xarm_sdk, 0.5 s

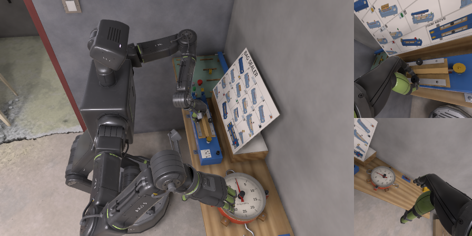R 343 -478 429, 0 0 -100, 100 0 0, 96, tips 15 -12 123, 21 106 124, 4 106 125, -13 107 122, -28 104 102. L 404 45 96, 0 -1 -100, -82 -58 1, 9, tips 15 -30 124, 15 -63 126, 7 -45 63, -10 -44 56, -22 -42 51. Base. Camera 233 -730 1095, 5 62 -79, 100 -5 3
right.set_servo_cartesian([342.5, -478.4, 428.5, -180.0, 0.0, 90.1])
right.set_gripper_position(850)
right.move_thumb(15.0, -12.0, 123.1)
right.move_index(21.1, 105.6, 124.2)
right.move_middle(4.0, 106.3, 125.3)
right.move_ring(-12.5, 106.7, 121.6)
right.move_little(-28.1, 104.4, 102.2)
left.set_servo_cartesian([403.6, 44.7, 96.2, 179.6, -0.6, -54.8])
left.set_gripper_position(78)
left.move_thumb(14.7, -29.8, 124.3)
left.move_index(15.2, -62.7, 125.6)
left.move_middle(6.6, -44.7, 62.9)
left.move_ring(-9.9, -43.5, 55.6)
left.move_little(-22.0, -42.1, 50.6)
base.move(0.0, 0.0, 0.0)

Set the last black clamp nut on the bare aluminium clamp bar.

right.set_servo_cartesian([342.5, -478.5, 428.5, -180.0, 0.1, 90.1])
left.set_servo_cartesian([403.7, 45.2, 89.8, 179.6, -0.6, -54.8])
left.set_gripper_position(0)
left.move_thumb(17.1, -47.4, 119.1)
left.move_index(18.5, -46.0, 120.4)
left.move_middle(6.6, -44.7, 62.8)
left.move_ring(-10.1, -43.7, 55.5)
left.move_little(-21.6, -42.1, 50.5)
base.move(-0.1, 0.1, 0.0)
